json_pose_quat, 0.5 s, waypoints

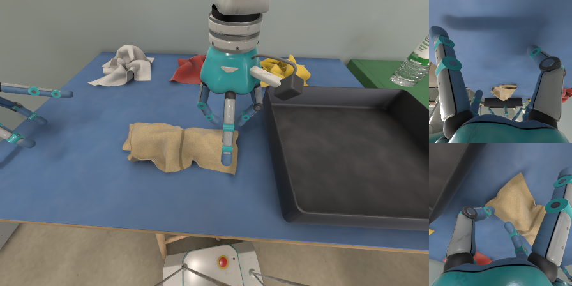R 364 -68 70, -1 0 -100, 22 98 0, 29, tips 0 -23 123, 97 0 108, 0 19 123, -96 0 108. L 418 304 45, -10 -45 -89, 83 46 -32, 110, tips 0 62 123, 93 0 111, 0 -62 123, -93 0 111. Base. Head -9 52. Camera 151 -11 278, 61 -9 -79, -15 -99 0
{"right": {"position": [0.364, -0.068, 0.070], "rotation": [0.003, -0.110, -0.994, 0.002], "gripper": 0.029, "thumb": [0.000, -0.023, 0.123], "index": [0.097, 0.000, 0.108], "middle": [0.000, 0.019, 0.123], "ring": [-0.096, 0.000, 0.108]}, "left": {"position": [0.418, 0.304, 0.045], "rotation": [0.067, 0.469, 0.851, -0.227], "gripper": 0.110, "thumb": [0.000, 0.062, 0.123], "index": [0.093, 0.000, 0.111], "middle": [0.000, -0.062, 0.123], "ring": [-0.093, 0.000, 0.111]}, "base": [0.000, 0.000, 0.000], "head": [-0.150, 0.902]}

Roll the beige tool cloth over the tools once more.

{"right": {"gripper": 0.025, "thumb": [0.000, -0.020, 0.123], "index": [0.096, 0.000, 0.108], "middle": [0.000, 0.020, 0.123]}, "left": {"index": [0.096, 0.000, 0.108], "ring": [-0.096, 0.000, 0.108]}}
